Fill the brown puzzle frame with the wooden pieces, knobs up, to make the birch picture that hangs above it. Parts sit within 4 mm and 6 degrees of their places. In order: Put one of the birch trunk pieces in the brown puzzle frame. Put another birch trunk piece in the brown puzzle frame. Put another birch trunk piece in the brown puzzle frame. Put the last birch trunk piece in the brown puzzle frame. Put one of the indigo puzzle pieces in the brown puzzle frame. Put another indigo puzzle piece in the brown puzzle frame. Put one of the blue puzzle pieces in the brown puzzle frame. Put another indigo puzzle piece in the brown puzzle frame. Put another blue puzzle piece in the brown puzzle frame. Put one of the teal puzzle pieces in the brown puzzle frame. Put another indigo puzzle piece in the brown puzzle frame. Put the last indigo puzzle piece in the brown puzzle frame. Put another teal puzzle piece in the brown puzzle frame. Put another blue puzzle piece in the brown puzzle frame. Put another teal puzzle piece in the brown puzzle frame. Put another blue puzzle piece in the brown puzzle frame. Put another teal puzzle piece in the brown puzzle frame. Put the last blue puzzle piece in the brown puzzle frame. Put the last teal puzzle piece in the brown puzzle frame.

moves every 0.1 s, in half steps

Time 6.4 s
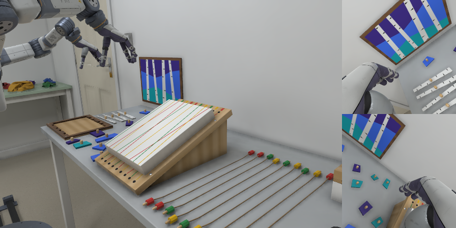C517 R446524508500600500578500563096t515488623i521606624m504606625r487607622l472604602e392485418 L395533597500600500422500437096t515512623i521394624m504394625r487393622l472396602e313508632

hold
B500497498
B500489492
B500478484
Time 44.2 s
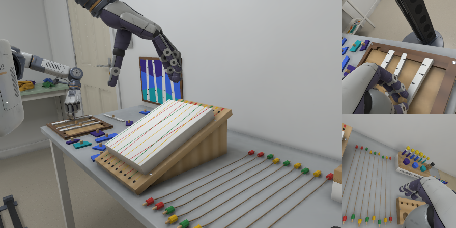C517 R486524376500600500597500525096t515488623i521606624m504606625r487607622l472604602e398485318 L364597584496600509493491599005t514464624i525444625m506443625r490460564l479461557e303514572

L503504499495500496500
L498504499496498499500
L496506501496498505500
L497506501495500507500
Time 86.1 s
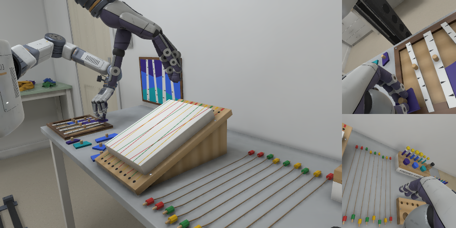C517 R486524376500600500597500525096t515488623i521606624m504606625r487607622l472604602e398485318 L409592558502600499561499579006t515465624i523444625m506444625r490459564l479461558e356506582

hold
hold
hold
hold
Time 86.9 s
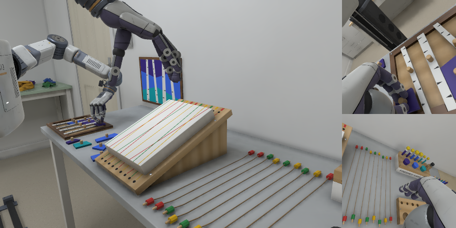C517 R486524376500600500597500525096t515488623i521606624m504606625r487607622l472604602e398485318 L407596557501600491566506575006t515465624i523444625m506444625r490459564l479461558e358508582

L501506504
L500504506503500499500e505492498
L499506502507500498500e508484496
L501508498511500498500e510480495
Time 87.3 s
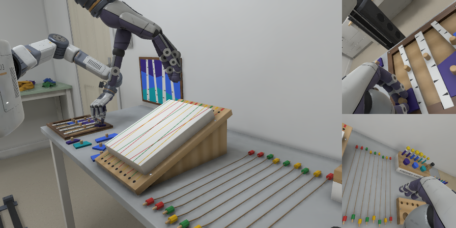C517 R486524376500600500597500525096t515488623i521606624m504606625r487607622l472604602e398485318 L407598558501600492566505575006t515465624i523444625m506444625r490459564l479461558e359507582

L499508496511500498500
L499508496509500499500
L499506496506500500500
hold
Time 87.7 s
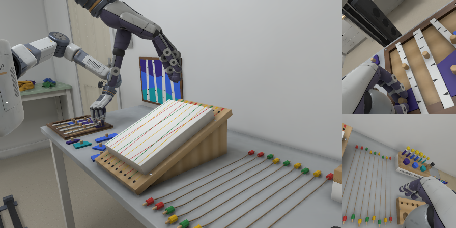C517 R486524376500600500597500525096t515488623i521606624m504606625r487607622l472604602e398485318 L407599558502600498566500575006t515465624i523444625m506444625r490459564l479461558e361505582

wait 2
L500502500t500499500
Lt500499500m500501500
Lt500502500i500498500m500498500
L500494500t500504500i500495500m500495500
L500476500t500510500i501488500m500488500r500500501
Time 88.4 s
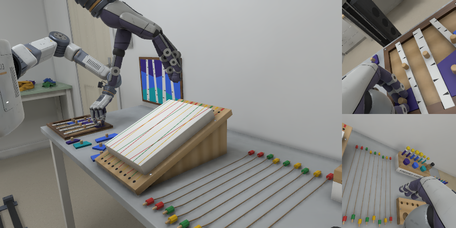C517 R486524376500600500597500525096t515488623i521606624m504606625r487607622l472604602e398485318 L407599558502600499566500575009t515466624i523443625m506442625r490459564l479461558e361505582

L501458498t500508500i500489500l500500501
L507464488t500505500i500493500m500493500r500500502
L514480469m500498500l500500501
L528494440l500500501
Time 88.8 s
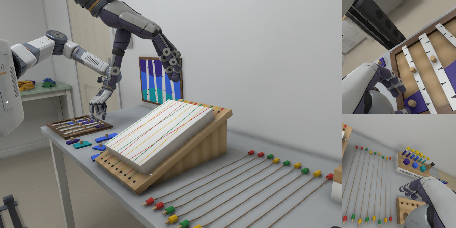C517 R485524376500600500597500525096t515488623i521606624m504606625r487607622l472604602e398485318 L408593555502600499566500575027t515474624i524433625m506432625r490459565l479461559e359503581

L543498416501500503500
L549500401
L550500397
L548500398500498500500e583486464
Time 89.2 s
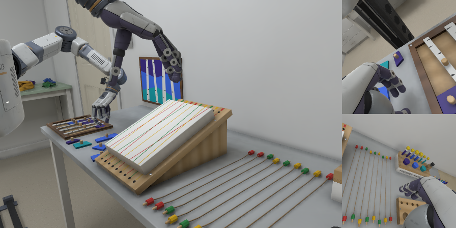C517 R486524376500600500597500525096t515488623i521606624m504606625r487607622l472604602e398485318 L417593537501600500566500575027t515474624i524433625m506432625r490459566l479461560e374499577

L546502404e583488460
L536508424499500502500
L525514449
L513514477
